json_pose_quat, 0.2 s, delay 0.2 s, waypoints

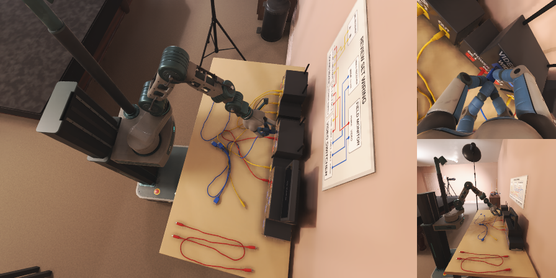R 649 105 103, 63 -12 -77, -10 -99 7, 2, tips 0 -11 157, 31 0 157, 0 10 157, 8 0 142. Base. Camera 506 -336 1064, -13 36 -92, 99 11 -10
{"arm": {"position": [0.649, 0.105, 0.103], "rotation": [0.050, 0.940, -0.037, 0.334], "gripper": 0.002, "thumb": [0.000, -0.011, 0.157], "index": [0.031, 0.000, 0.157], "middle": [0.000, 0.010, 0.157], "ring": [0.008, 0.000, 0.142]}, "base": [0.000, 0.000, 0.000]}

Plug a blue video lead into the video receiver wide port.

{"arm": {"position": [0.651, 0.105, 0.103], "rotation": [0.048, 0.939, -0.038, 0.337], "gripper": 0.000, "thumb": [0.000, -0.007, 0.158], "index": [0.030, 0.000, 0.157], "middle": [0.000, 0.003, 0.153], "ring": [0.007, 0.000, 0.144]}}
